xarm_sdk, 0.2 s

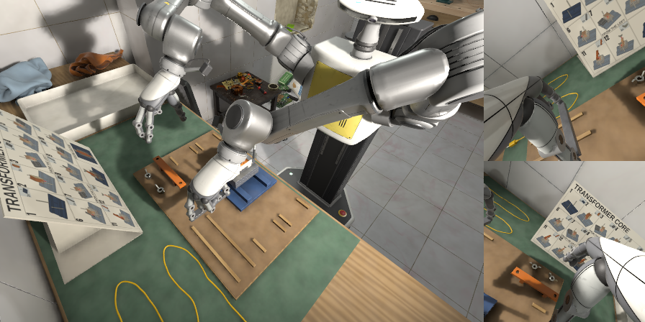R 654 -210 179, 0 0 -100, 100 4 0, 104, tips 9 -9 133, 26 111 135, 7 111 135, -11 44 71. L 688 23 100, 1 0 -100, -100 -9 -1, 65, tips 9 6 134, 17 -102 136, 7 -48 68, -11 -47 60. Base. Camera 844 303 602, -46 -49 -74, -75 66 3
right.set_servo_cartesian([654.5, -209.6, 179.1, 180.0, -0.1, 92.1])
right.set_gripper_position(850)
right.move_thumb(8.9, -9.0, 133.4)
right.move_index(25.9, 111.2, 135.3)
right.move_middle(6.9, 111.1, 135.2)
right.move_ring(-10.7, 43.8, 70.8)
left.set_servo_cartesian([687.6, 22.8, 100.2, -179.2, -0.2, -84.6])
left.set_gripper_position(531)
left.move_thumb(9.3, 6.0, 134.0)
left.move_index(16.6, -101.6, 136.0)
left.move_middle(6.9, -48.3, 68.0)
left.move_ring(-10.8, -46.8, 60.1)
base.move(0.0, 0.0, 0.0)

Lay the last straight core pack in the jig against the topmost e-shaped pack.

right.set_servo_cartesian([653.9, -209.3, 179.4, 179.9, -0.1, 92.1])
right.move_thumb(8.5, -9.0, 133.5)
right.move_index(26.1, 111.6, 135.3)
right.move_middle(6.9, 111.0, 135.2)
right.move_ring(-10.7, 44.2, 70.3)
left.set_servo_cartesian([641.1, 15.9, 113.7, -179.4, 0.0, -84.7])
left.set_gripper_position(404)
left.move_thumb(9.3, -5.8, 136.2)
left.move_index(17.0, -89.4, 137.1)
left.move_middle(6.9, -47.8, 68.4)
left.move_ring(-10.8, -46.2, 60.2)
base.move(0.0, 0.2, 0.0)
